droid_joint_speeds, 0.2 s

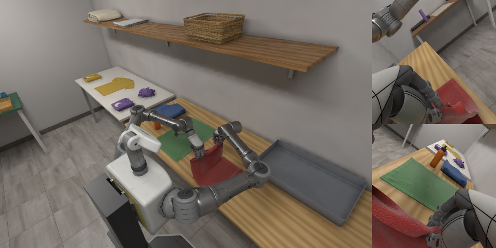R joints 75 34 -61 91 91 -59 -16, 669 51 167, 0 5 -100, 14 99 5, 1, tips 18 47 131, 26 63 135, 6 65 135, -12 59 131. L joints 72 64 -66 130 104 -51 -21, 482 77 178, -1 -6 -100, 13 99 -6, 0, tips 18 -47 132, 25 -63 135, 6 -62 135, -11 -58 132. Torso joints 692. Base. Camera -189 -608 1131, 54 61 -58, 70 -71 -9

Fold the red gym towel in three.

[0.01, 0.17, 0.09, 0.12, 0.11, -0.10, -0.02, 1.00, 0.000, 0.000, 0.000, 0.000, 0.000, 0.000, 0.000, 0.000, 0.000, 0.000, 0.000, 0.000, 0.16, -0.12, 0.04, 0.00, 0.00, -0.05, 0.23, 1.00, 0.000, 0.000, 0.000, 0.000, 0.000, 0.000, 0.000, 0.000, 0.000, 0.000, 0.000, 0.000, 0.000, 0.000, 0.000, 0.00]
